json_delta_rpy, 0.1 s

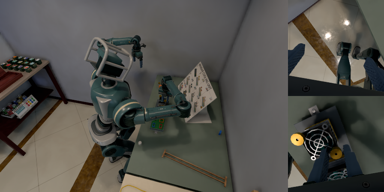R 432 -73 103, 0 0 -100, 58 -82 1, 28. L 385 288 280, 0 0 -100, 0 -100 0, 110. Base. Camera -154 -761 1011, 35 63 -69, 86 -51 -2

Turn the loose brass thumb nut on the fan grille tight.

{"right": {"position": {"x": 0.1, "y": 0.1, "z": 0.0}, "rotation": {"roll": -0.3, "pitch": 0.4, "yaw": 11.1}}}
